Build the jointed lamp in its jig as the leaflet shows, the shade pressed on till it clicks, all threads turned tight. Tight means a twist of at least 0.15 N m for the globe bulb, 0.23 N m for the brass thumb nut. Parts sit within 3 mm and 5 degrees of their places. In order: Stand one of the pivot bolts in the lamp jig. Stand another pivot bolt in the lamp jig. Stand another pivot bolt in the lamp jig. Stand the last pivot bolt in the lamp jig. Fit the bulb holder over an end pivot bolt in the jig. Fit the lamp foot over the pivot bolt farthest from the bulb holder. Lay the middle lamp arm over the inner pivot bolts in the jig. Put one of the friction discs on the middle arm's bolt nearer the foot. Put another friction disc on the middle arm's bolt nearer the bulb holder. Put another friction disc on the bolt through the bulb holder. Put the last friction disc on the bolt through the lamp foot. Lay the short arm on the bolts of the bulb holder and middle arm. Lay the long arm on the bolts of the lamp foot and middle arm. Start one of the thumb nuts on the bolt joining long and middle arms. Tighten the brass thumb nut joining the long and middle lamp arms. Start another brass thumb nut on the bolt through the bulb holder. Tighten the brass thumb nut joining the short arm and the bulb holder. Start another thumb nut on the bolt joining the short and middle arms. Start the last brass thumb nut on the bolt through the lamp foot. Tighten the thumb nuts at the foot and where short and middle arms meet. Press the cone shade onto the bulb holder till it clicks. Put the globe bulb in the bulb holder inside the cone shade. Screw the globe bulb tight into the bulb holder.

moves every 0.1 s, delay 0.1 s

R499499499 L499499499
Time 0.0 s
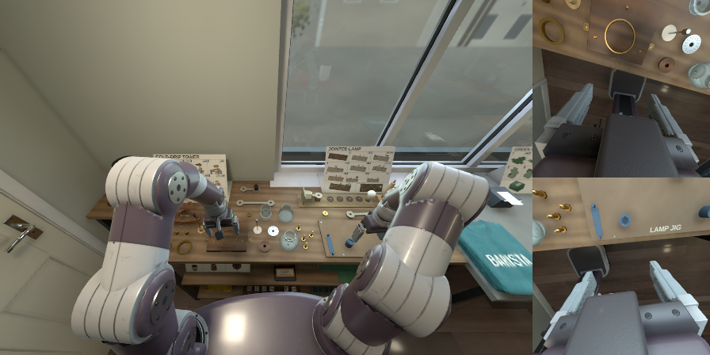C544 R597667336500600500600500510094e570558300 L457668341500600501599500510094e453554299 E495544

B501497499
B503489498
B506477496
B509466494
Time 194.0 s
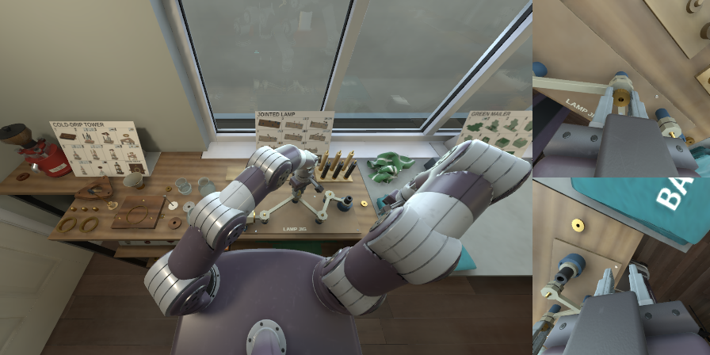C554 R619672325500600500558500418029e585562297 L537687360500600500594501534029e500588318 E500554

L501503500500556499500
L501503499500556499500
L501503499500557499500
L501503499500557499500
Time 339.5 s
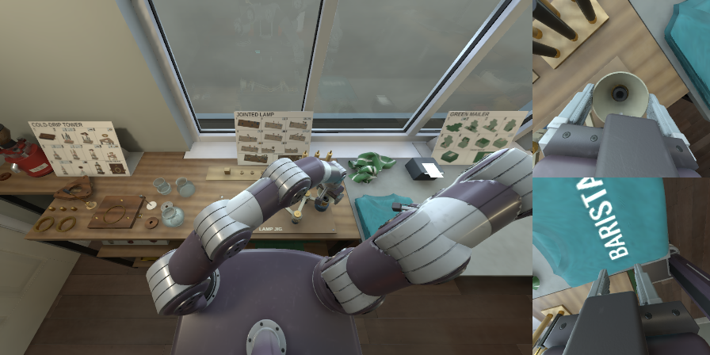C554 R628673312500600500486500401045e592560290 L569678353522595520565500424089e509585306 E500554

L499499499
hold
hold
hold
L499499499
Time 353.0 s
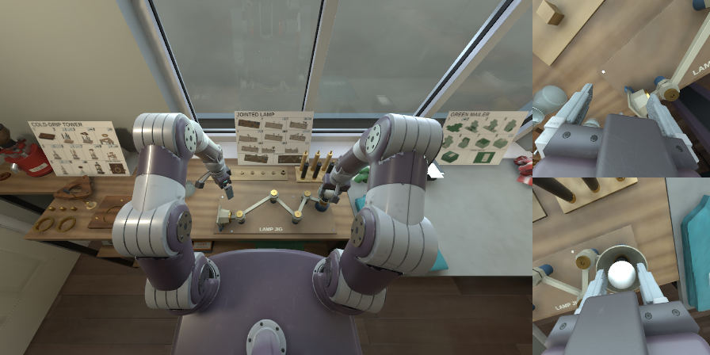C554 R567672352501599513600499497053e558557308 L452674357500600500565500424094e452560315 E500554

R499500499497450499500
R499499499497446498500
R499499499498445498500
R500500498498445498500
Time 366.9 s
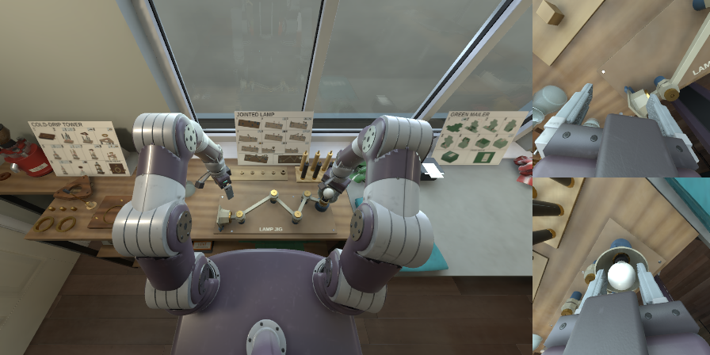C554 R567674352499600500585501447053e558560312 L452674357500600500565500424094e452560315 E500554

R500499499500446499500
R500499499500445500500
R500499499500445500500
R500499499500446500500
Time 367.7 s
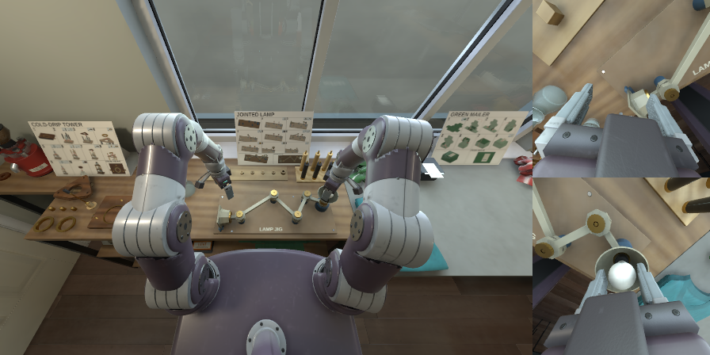C554 R567674352499600500548500587053e558560312 L452674357500600500565500424094e452560315 E500554

R500499499500445499500
R499499499500445500500
R500499499500445500500
R500499499501446500500
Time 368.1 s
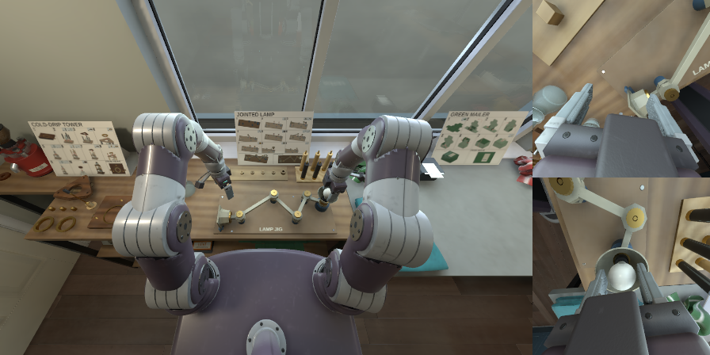C554 R567674352500600500469500595053e558560312 L452674357500600500565500424094e452560315 E500554

R500499499500450500500
R500499499500468500500
hold
hold
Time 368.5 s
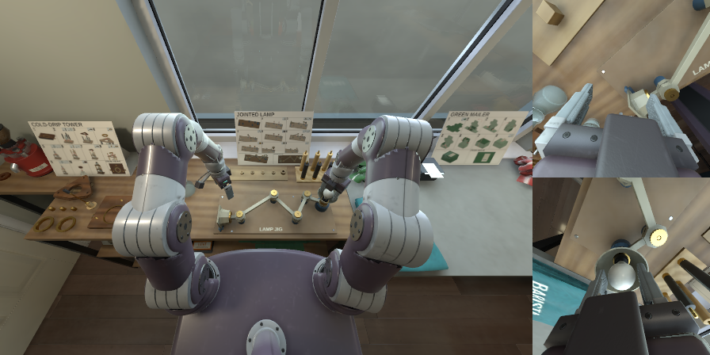C554 R567674352500600500428500570053e558560312 L452674357500600500565500424094e452560315 E500554

R499499499500500500487
hold
hold
R500499499500501500494
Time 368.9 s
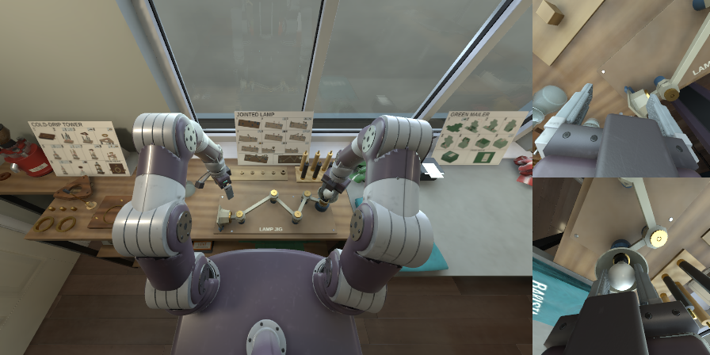C554 R567674352500600500428500569044e558560312 L452674357500600500565500424094e452560315 E500554

R500500499500504500500
R500500499500523500500
R500500499500543500500
R500500499500552500500
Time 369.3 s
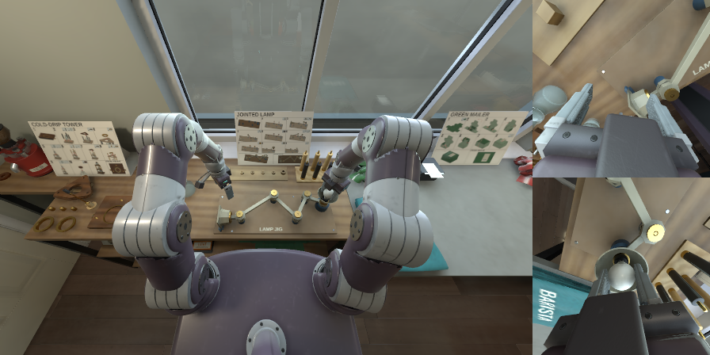C554 R567674352500600500455500589044e558560312 L452674357500600500565500424094e452560315 E500554

R500500499500554500500
R500500499500555500500
R500500499500555500500
R500500498500554500500
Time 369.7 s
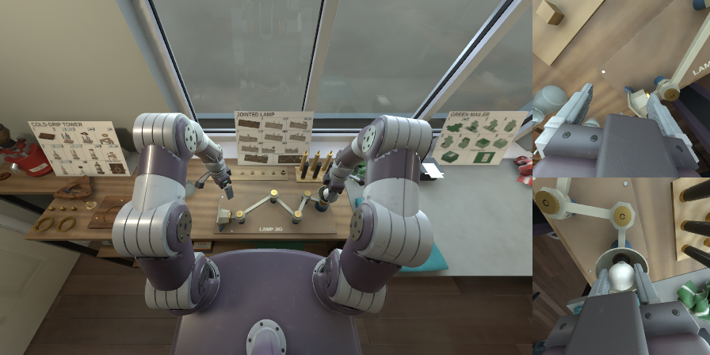C554 R567674352500600500534500594044e558560312 L452674357500600500565500424094e452560315 E500554

R500500498500554500500
R500500498500555500500
R500500498501555500500
R500500498501555500500
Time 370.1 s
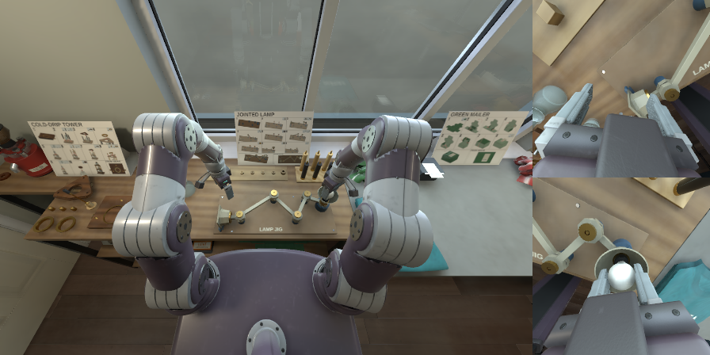C554 R567674352500600500591500541044e558560312 L452674357500600500565500424094e452560314 E500554

R500500498500555500500
R500500498500554500500
R499500498500554500500
R499500498500555500500
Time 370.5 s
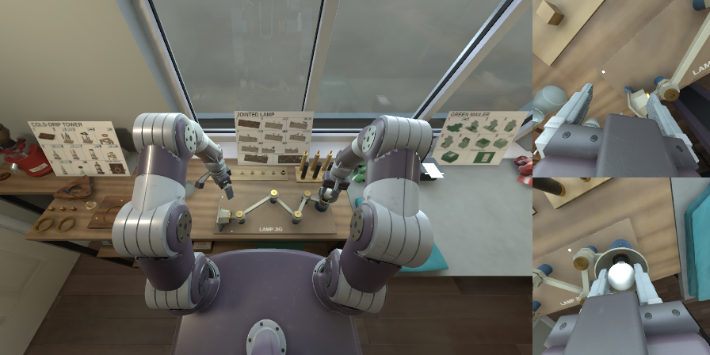C554 R567674352500600501592500462044e558560312 L452674357500600500565500424094e452560315 E500554

R499500498500555501500
R499500498500554501500
R499500498500554500500
R499500498500555500500
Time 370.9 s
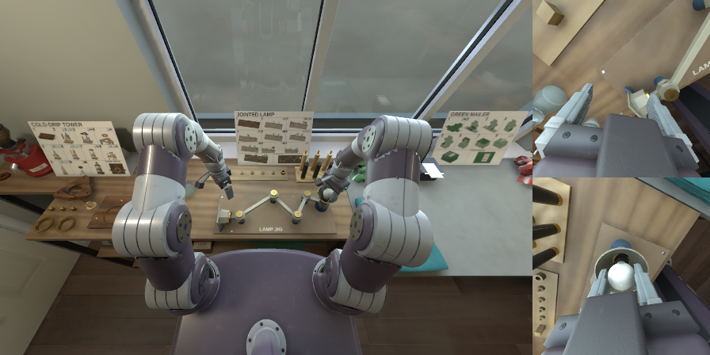C554 R567674352500600500536500407044e558560312 L452674357500600500565500424094e452560315 E500554

R499500498500555501500
R499500498500555501500
R499500499500552500500
R499500499500540500500
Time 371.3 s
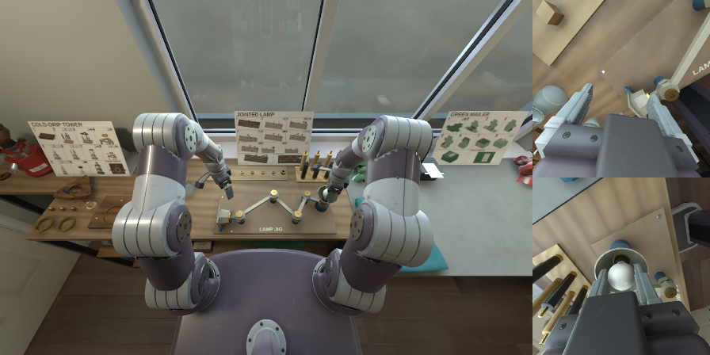C554 R567674352500600500457500410044e558561313 L452674357500600500565500424094e452560315 E500554

R499500499500527500500
R499500499501521500500
R499500499501519500500
R499499499500512500500
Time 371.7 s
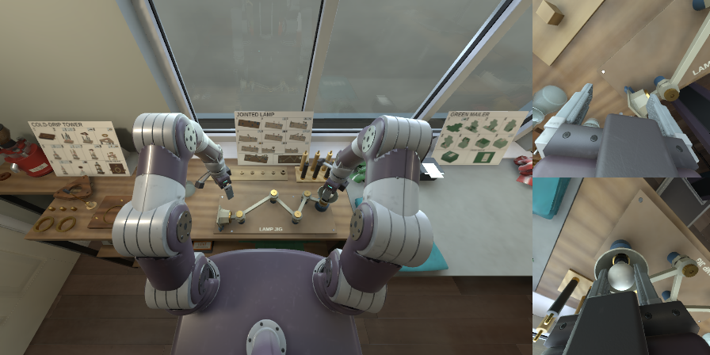C554 R567674352500600500429500430044e558561313 L452674357500600500565500424094e451560315 E500554

R499499499500505500500
hold
hold
R499499499500500500510
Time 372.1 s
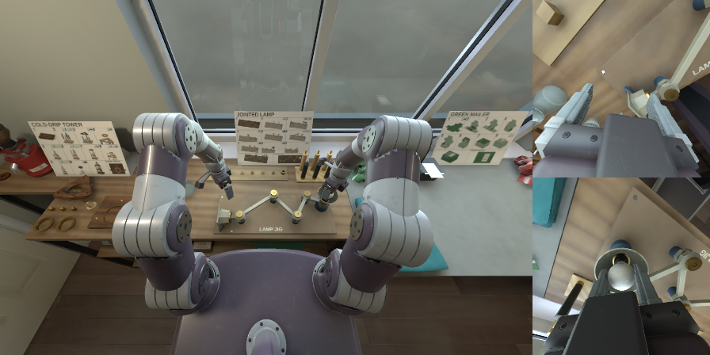C554 R567674352500600500426500433044e558560312 L452674357500600500565500424094e451560315 E500554

hold
hold
hold
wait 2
R500492499 L498493497
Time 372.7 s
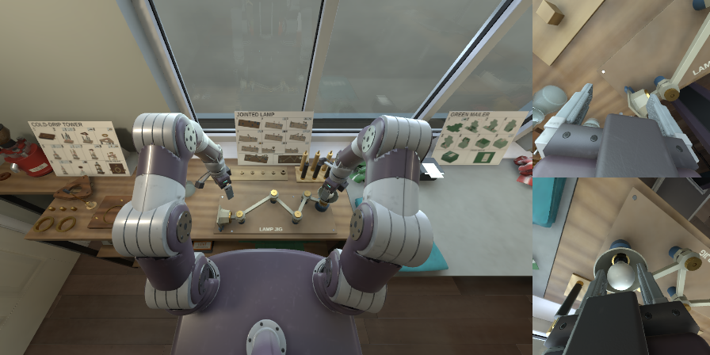C554 R567674352500600500426500433054e558561313 L452674357500600500565500424094e452560315 E500554

R500483499 L495486493
R500476499501498500500 L488483482
R500473498500494500500 L481485471
R501472495500488500500 L477491466
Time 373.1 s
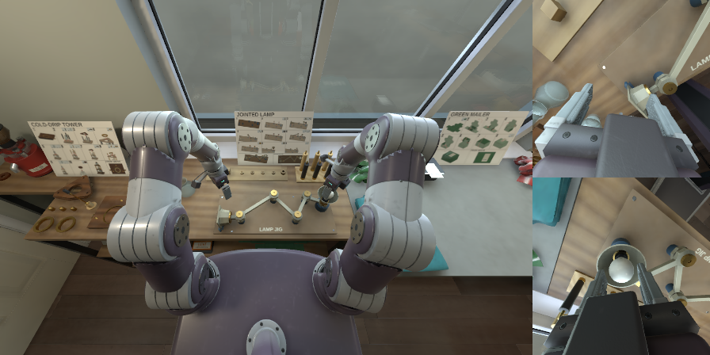C554 R567667352500600501428500431054e557555307 L448669352500600501565501424094e449554307 E500554

R503474491500483500500 L477497467
R507478486500480500500 L483503475
R509482482499479500500 L490506484
R511488478499479500500 L495505492
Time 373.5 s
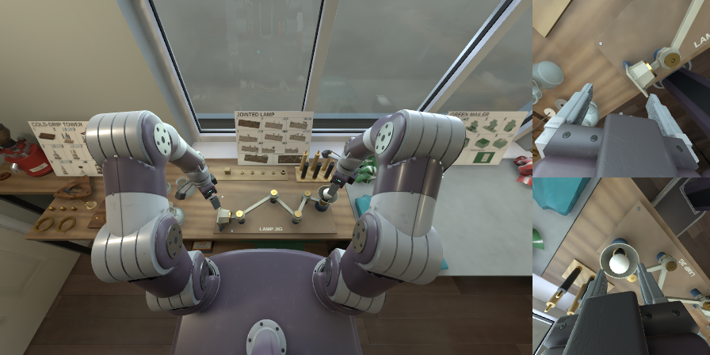C554 R569657348500600501448501415054e557549300 L440669341500600501565500424094e446552303 E500554

R512492476499479500500
R512496475500481500500
R510499478500483499500
R507503485499487499500
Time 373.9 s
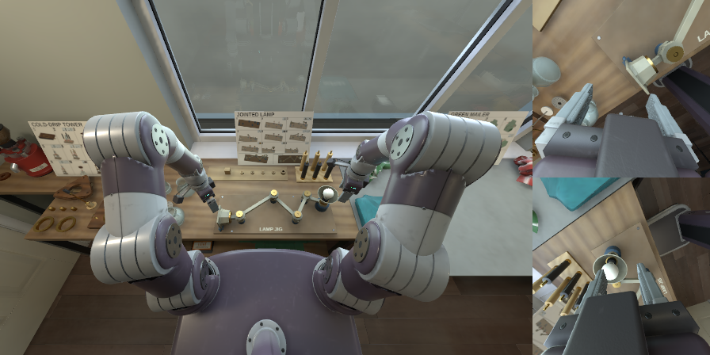C554 R574654338499600501475501403054e558546292 L439670340500600500565500424094e445552303 E500554

R504505491499491500500
hold
R500501499500499500500
hold
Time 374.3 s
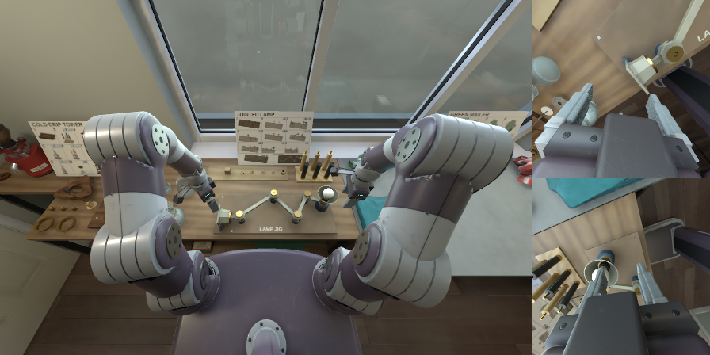C554 R576656335499600500486500401054e559546292 L439670340500600500565500424094e445552303 E500554

hold
R500499498
hold
hold
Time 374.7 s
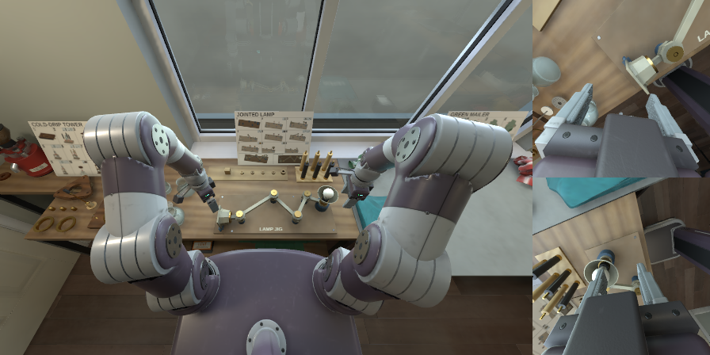C554 R576656335500600500486500401054e559546293 L439670340500600500565500424094e445552303 E500554

hold
hold
hold
hold
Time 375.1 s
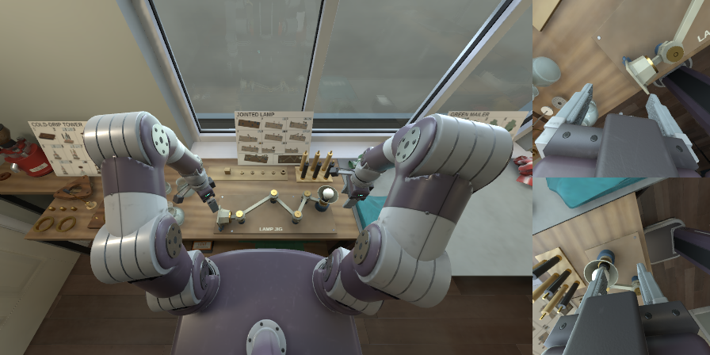C554 R576656335500600500486500401054e559546293 L439670340500600500565500424094e445552303 E500554

done
